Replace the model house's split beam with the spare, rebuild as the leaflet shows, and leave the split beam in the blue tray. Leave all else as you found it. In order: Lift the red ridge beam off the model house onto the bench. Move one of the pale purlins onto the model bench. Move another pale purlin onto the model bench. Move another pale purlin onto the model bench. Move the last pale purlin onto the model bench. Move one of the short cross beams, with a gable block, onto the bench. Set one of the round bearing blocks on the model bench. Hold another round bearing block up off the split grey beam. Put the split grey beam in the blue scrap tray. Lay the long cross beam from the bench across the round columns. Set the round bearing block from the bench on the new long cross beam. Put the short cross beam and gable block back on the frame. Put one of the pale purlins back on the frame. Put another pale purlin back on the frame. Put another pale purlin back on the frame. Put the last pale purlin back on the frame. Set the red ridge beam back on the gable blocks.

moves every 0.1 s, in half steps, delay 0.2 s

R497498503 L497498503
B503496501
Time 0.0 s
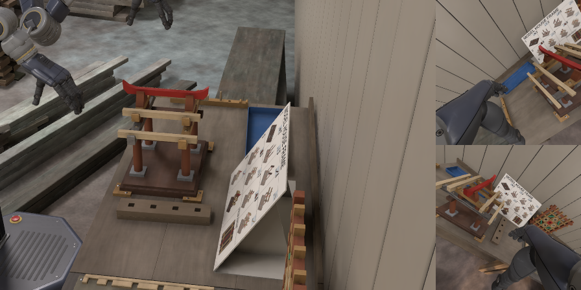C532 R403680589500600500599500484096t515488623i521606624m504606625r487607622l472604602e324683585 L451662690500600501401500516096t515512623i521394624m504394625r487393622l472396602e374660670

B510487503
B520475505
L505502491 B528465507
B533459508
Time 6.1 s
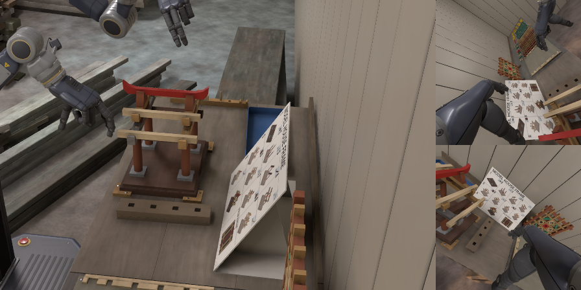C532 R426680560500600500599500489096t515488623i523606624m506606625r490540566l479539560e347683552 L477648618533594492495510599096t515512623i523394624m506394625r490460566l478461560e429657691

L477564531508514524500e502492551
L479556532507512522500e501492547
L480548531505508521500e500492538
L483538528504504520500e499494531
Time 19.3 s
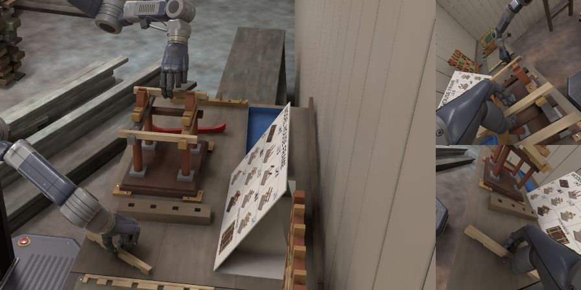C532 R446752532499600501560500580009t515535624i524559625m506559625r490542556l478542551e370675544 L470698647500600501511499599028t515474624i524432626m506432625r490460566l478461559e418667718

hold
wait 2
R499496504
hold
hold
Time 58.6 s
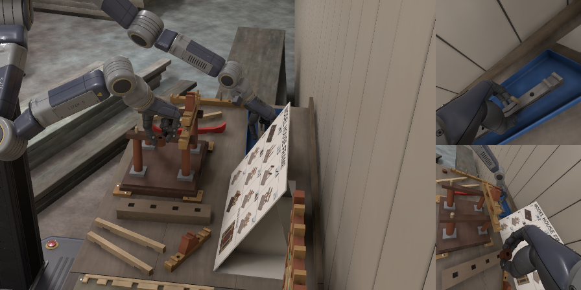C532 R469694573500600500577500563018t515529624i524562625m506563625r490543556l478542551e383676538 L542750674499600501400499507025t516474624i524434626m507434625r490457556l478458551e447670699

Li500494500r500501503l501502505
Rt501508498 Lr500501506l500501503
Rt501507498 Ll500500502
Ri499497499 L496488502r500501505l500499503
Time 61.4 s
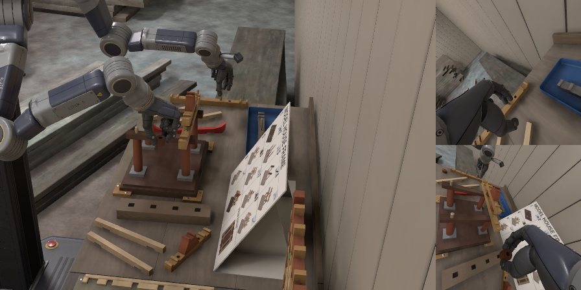C532 R469694573500600500577500563018t515529624i524562625m506563625r490543556l478542551e383676538 L508732725500600500465500406038t516480624i524427626m507427625r490460566l478461559e420686713

L461504554500468500500
L471510541500478500500
L483518522501488501500
L492518509
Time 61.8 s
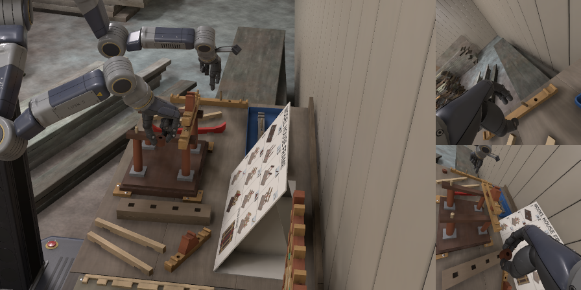C532 R469694573500600500577500563018t515529624i524562625m506563625r490543556l478542551e383676538 L501734737500600500489500401038t516480624i524427626m507427625r490460566l478461559e418687713

hold
hold
hold
hold
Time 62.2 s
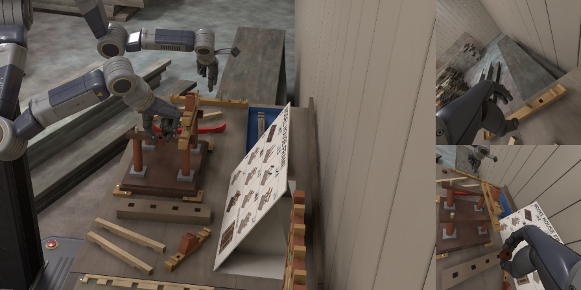C532 R469694573500600500577500563018t515529624i524562625m506563625r490543556l478542551e383676538 L500736737500600501490501401038t516480624i524427626m507427625r490460566l478461559e418687713

L499500499
L501500499
hold
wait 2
L500510503499500499500
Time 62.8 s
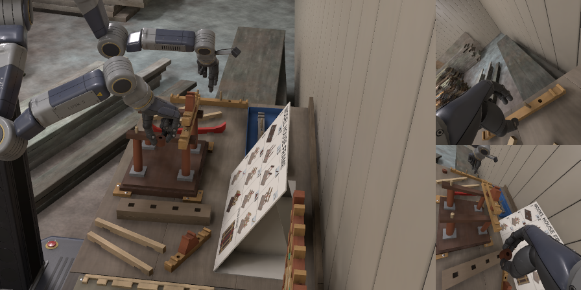C532 R469694573500600500577500563018t515529624i524562625m506563625r490543556l478542551e383676538 L500736737500600501490501401038t516480624i524427626m507427625r490460566l478461559e418687713

L500522506
L499532504
L499538501e502498504
L497540500e503496503
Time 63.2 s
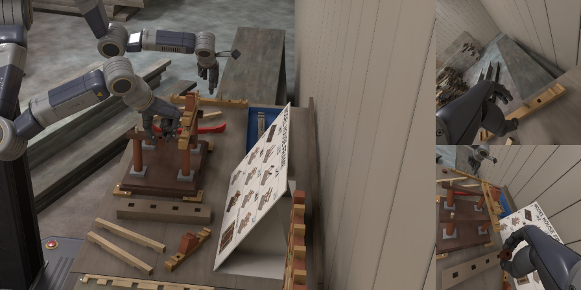C532 R469694573500600500577500563018t515529624i524562625m506563625r490543556l478542551e383676538 L501742738500600500490500401038t516480624i524427626m507427625r490460566l478461559e418687713

L499538501e504498498
L499534499e506498497
L497526500
L499514501
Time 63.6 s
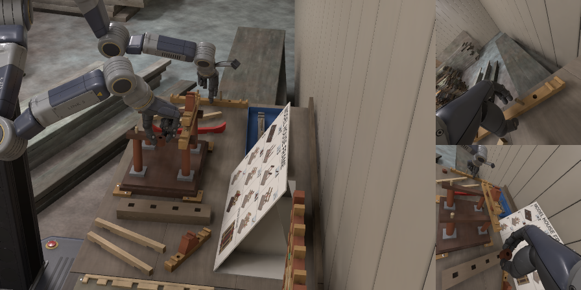C532 R469694573500600500577500563018t515529624i524562625m506563625r490543556l478542551e383676538 L501750738500600500490500401038t516480624i524427626m507427625r490460566l478461559e419687713

hold
hold
hold
Lt499492500i500510500m500509500
Lt499488500i500512500m500511500
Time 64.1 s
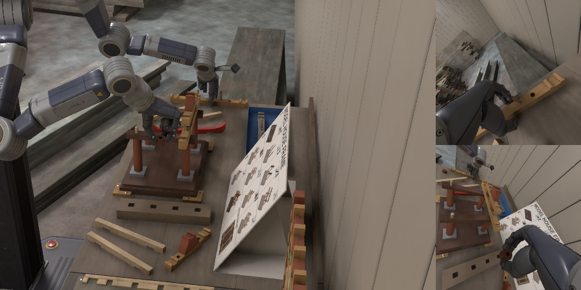C532 R469694573500600500577500563018t515529624i524562625m506563625r490543556l478542551e383676538 L501751738500600500490500401038t516480624i524427626m507427625r490460566l478461559e420686713

Li500507499m500506499
Lt500497500i500504499m499504499
Lt501499499i499504499
Lt501493497i499507498m499506498r500500497l501500498
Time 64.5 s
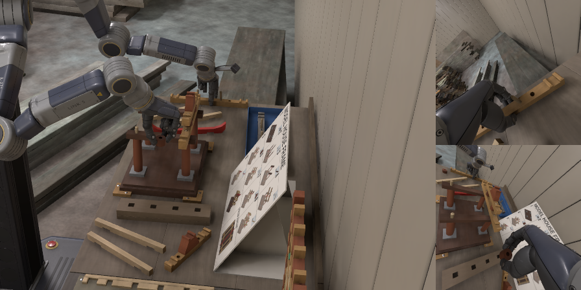C532 R469694573500600500577500563018t515529624i524562625m506563625r490543556l478542551e383676538 L501751738500600500490500401020t515471624i524436625m506436625r490460566l478461559e419686713

Lt502485495i499509497m500507497
Lt502484496i499508498r500500497l501500497
L499490499m500506498r500500497
L497474500r500500497l501500498
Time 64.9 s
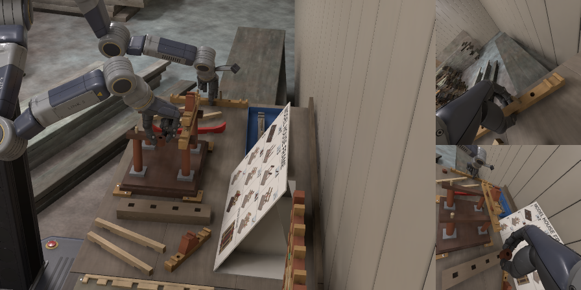C532 R469694573500600500577500563018t515529624i524562625m506563625r490543556l478542551e383676538 L501751738500600500490500401017t515470624i524438625m506438624r490460563l479461557e419686713

L497454500r500500497l500500498
L497436500i498509497r500500497l500500498
L497430497500504500500
L495434493500510500500t501487496i499508497r500499497l500499498
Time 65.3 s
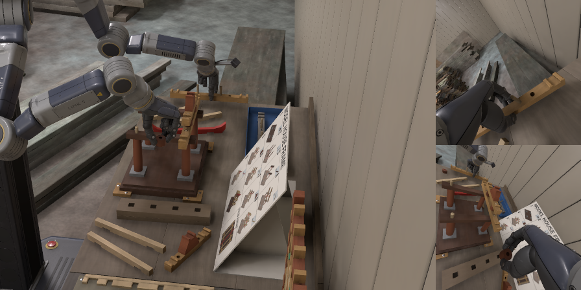C532 R469694573500600500577500563018t515529624i524562625m506563625r490543556l478542551e383676538 L501740738500600500489500401017t515470624i524438625m506438625r490460560l479460554e418687713

L494438486500518500500
L490440478500526500500
L487442469500532500500t501486496r500499499l500499499e475508501
L484446461500534500500e473508500
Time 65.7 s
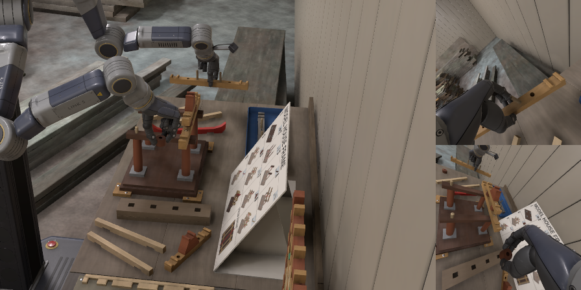C532 R469694573500600500577500563018t515529624i524562625m506563625r490543556l478542551e383676538 L500728735500600500476500403017t515471624i524439625m506438625r490459557l478459552e415688713

L484450458500536500500
L485452457500536500500t501485496r499499499l500499499
L485452457500536500500
L485452457500536500500
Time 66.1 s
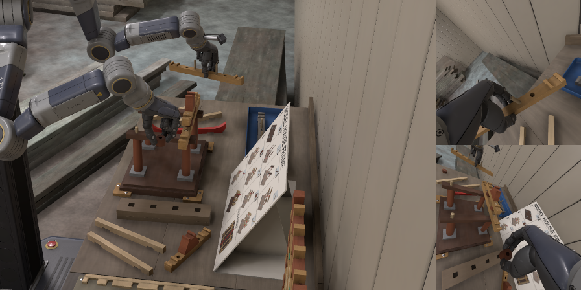C532 R469694573500600500577500563018t515529624i524562625m506563625r490543556l478542551e383676538 L496716724500600500448500415017t514470624i524439625m506438625r490458556l478458551e408690712

L484450455500536500500
L484448455500536500500
L485454460500530500500
L489468471500520500500
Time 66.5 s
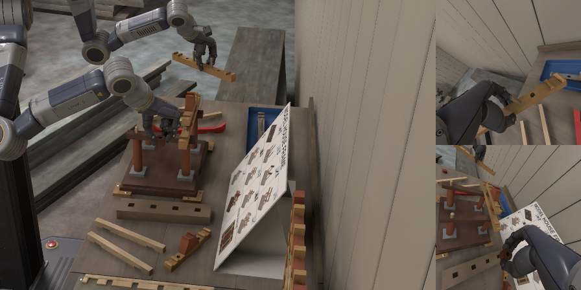C532 R469694573500600500577500563018t515529624i524562625m506563625r490543556l478542551e383676538 L494706716500600500429500430017t514470624i524439625m506438625r490458556l478458551e406691710

L492480482500512500500
hold
hold
hold
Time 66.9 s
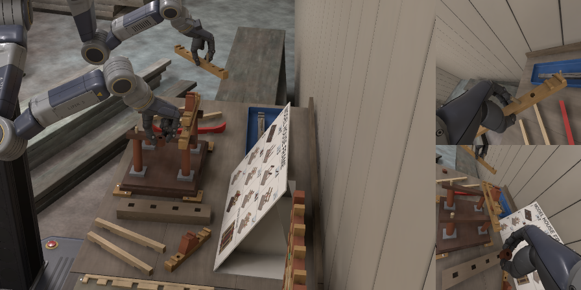C532 R469694573500600500577500563018t515529624i524562625m506563625r490543556l478542551e383676538 L492701711500600500422500438017t514470624i524439625m506438625r490458556l478458551e406691710

hold
hold
Lt502486496r500499500
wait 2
B496500500
B484500500
Rt502508498 B468499501
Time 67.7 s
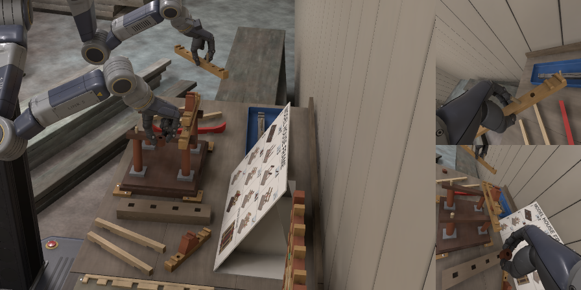C532 R469694573500600500577500563018t515529624i524562625m506563625r490543556l478542551e382676538 L492702711500600500422500437017t514470624i524439625m506438625r490457556l478458551e405691710

L487494502499500499500 B455499501
B451499501
B455499501
B466499501
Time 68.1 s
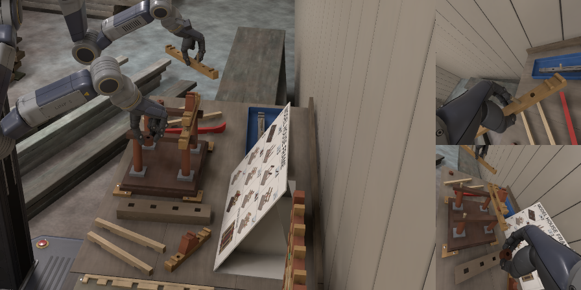C532 R450693575500600500577500563018t516529624i524562625m506563625r490543556l478542551e365676540 L473701713501600500422500437017t514470624i524439625m506438625r490457556l478458551e387691712

B482500500
hold
hold
L504502501
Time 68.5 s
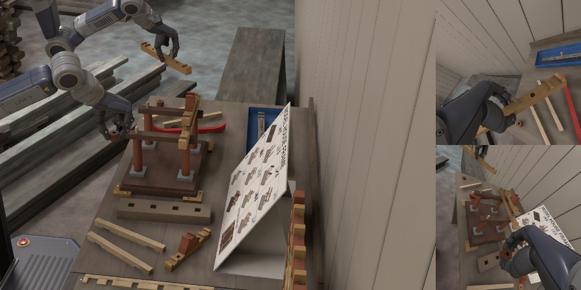C532 R440693576501600500577499564018t516529624i524562625m506563625r490543556l478542551e356675541 L462701714501600500422501437017t514470624i524439625m506438625r490457556l478458551e378691713

hold
hold
hold
hold
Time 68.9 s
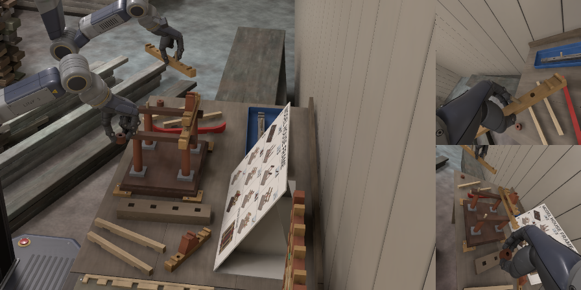C532 R443694576500600500577500564018t516529624i524562625m506563625r490543556l478542551e356676541 L465702714500600500422500437017t514470624i524439625m506438625r490457556l478458551e378691713

Rt500509498
hold
hold
L492496490500502500500
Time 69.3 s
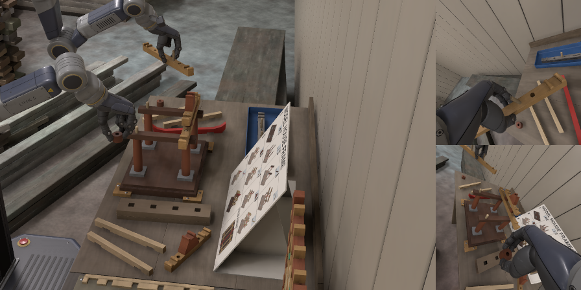C532 R442694576500600500577500564018t516529624i524562625m506563625r490543556l478542551e356676541 L465702714500600500422500437017t514470624i524439625m506438625r490457556l478458551e378691713

L492496473500506500500
L489498447500512500500
Rt500508498i499497499 L486498417500520500500
L485496400503526500500
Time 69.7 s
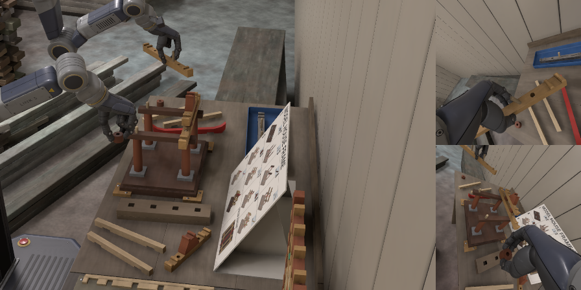C532 R442694576500600500577500564018t515529624i524562625m506563625r490543556l478542551e356676541 L464701710500600500420500440017t514470624i524439625m506438625r490457556l478458551e378692712

L482496395503528500500t503485495i498507498
L481496393500530500500e514498497
L481498396501532501500e523494502
L483498397501532501500e531492499
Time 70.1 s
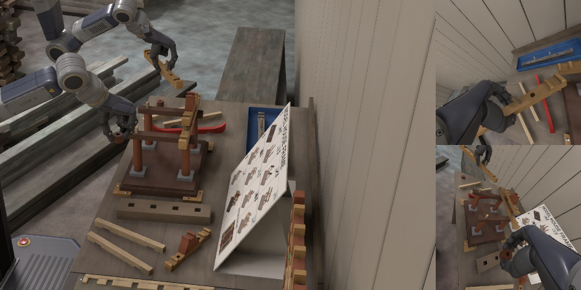C532 R442694576500600500577500564018t515529624i523562625m506563625r490543556l478542551e356676541 L460701688500600501410501457017t515470624i524438625m506438625r490457556l478458551e379692709

Rt500509498i500496499 L482496395500534500500e538492494
Rt500510498 L482496395500532500500e545490492
L482496395501530501500e552486488
Ri499496499 L482496395501530501500e556482480
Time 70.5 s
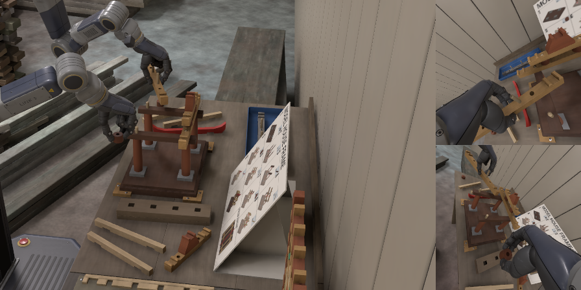C532 R442694576500600500577500564018t515529624i524562625m506563625r490543556l478542551e356676541 L456700662500600503401501483017t515470624i523438625m506438625r490457556l478458551e387690708

L481496396500528500500e554480473
L484498404499520501500e551480468
Rt501508498 L485500416499512501500e545480463
L489510441t501486495i499509497
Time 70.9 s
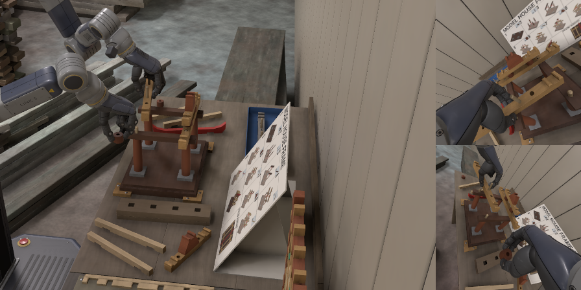C532 R442694576500600500577500564018t515529624i523562625m506563625r490543556l478542551e356676541 L453700641500600504400500502017t515470624i523438625m506438625r490457556l478458551e400686702

Ri499497499 L493522472
Rm500496499 L497520494499500499500
L499508501
Rt500507498i500497499
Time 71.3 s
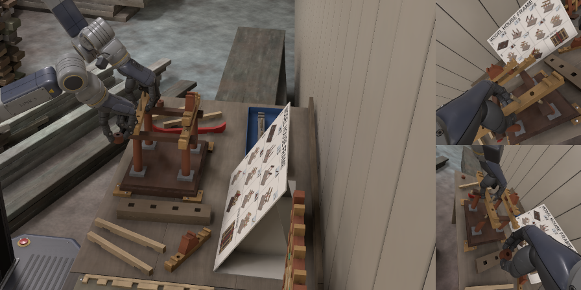C532 R442694576500600500577500564018t515529624i523562625m506563625r490543556l478542551e356676541 L451703630500600504400500505017t515470623i523438625m506438625r490457556l478458551e402685698

hold
hold
L497498503
Rt501509498m500495498 L497500503500502500500
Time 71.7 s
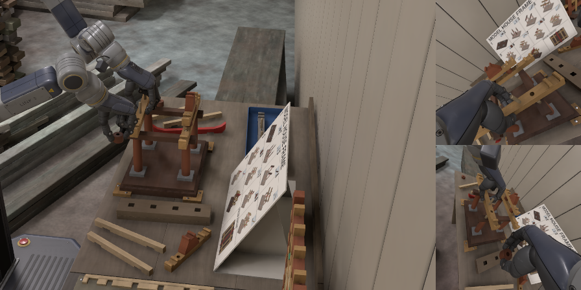C532 R442694576500600500577500564019t515529624i524562625m506563625r490543556l478542551e356676541 L451704630500600503400500505017t515470623i523438625m506438625r490457556l478458551e402685698

L496500504500504500500t500486496m500507497
Ri499496499 L496500504497504500500
L496502504497504500500
L496506504500504500500
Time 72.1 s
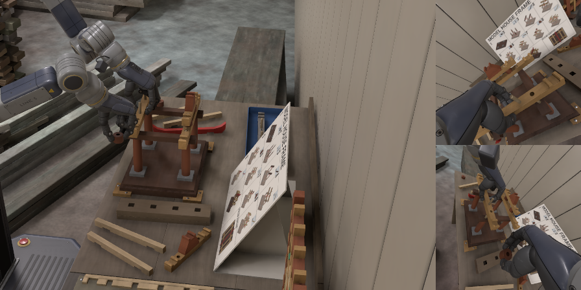C532 R442694576500600500577500564018t515529624i524562625m507563625r490543556l478542551e356676541 L451704630500600503400500507017t514470623i523438625m507438625r490457556l478458551e400685699

L496512502
L499518501
L497522503
L497528503
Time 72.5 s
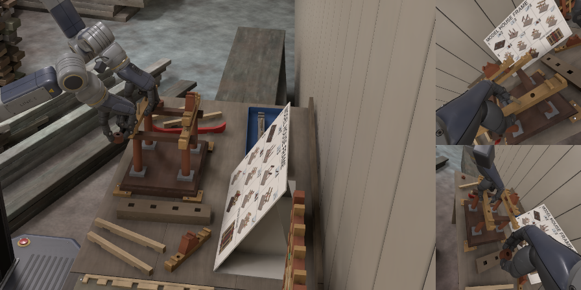C532 R442694576500600500577500564018t515529624i523562625m507563625r490543556l478542551e356676541 L451706630501600502400500509017t513471623i523439625m507438624r490457556l478458551e399686700

L499526501t503485496i499507498
hold
L500504503i500505499m499504499
Lt501496500i499506499
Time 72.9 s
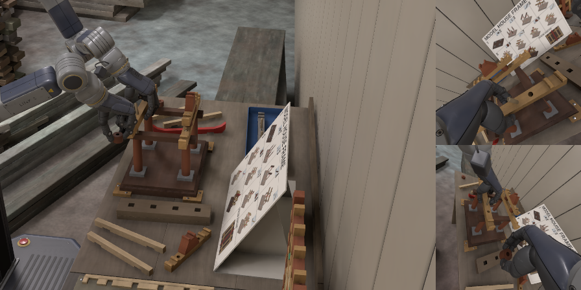C532 R442694576500600500577500564018t515529624i523562625m507563625r490543556l478542551e356676541 L450710630500600503400500509003t514462621i523443624m506443622r490457556l478458551e397687700

L496498502499502499500t501498500
Lm500501500
L497498503500500500500t500500501i500503499m500500501
L500498503500498500500t500502501i501501500m501498502
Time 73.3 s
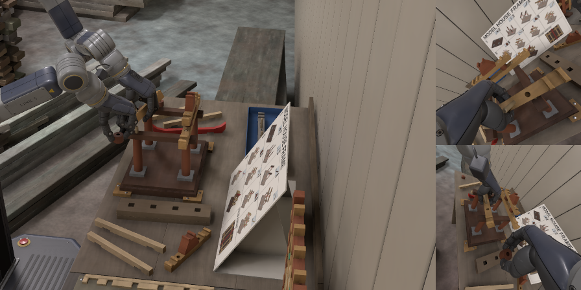C532 R442694576500600500577500564018t515529624i523562625m507563625r490543556l478542551e356676541 L451711630501600502401500510001t515461622i522445624m506445622r490457556l478458551e396688700

L504498501499494501500t500503502i501500501r500501501l501501501
L507498501500492503500t500503501i500499501m500498502r500501503l501502503
L507498501500492503500t500501500i500501500m500500501r500501504
L509498502501492501500i500502500r500501504l501501503
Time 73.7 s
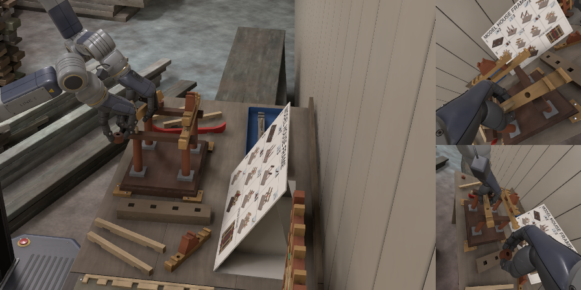C532 R442694576500600500577500564018t515529624i523562625m507563625r490543556l478542551e356676541 L452711630499600502400499506007t514465624i524443625m506443624r490458557l478459552e397687699

L507498501501492501500r500501503l501501503
L508498500500492503500t500500501r500501503
L510498501500492503500l500500502
L506502503502494504500m500499500r500500502l500500502
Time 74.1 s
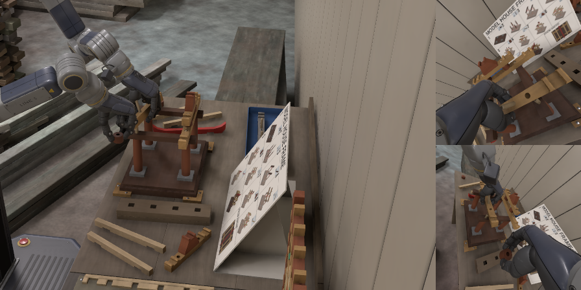C532 R442694576500600500577500564018t515529624i523562625m507563625r490543556l478542551e356676541 L453711630498600503400498501008t514466624i524444626m506444625r490459561l479460556e400685698

L503502503503496506500
L501504501506498505500
L500504500506500505500r500500501
L499504501506500505500t501500499l500500501
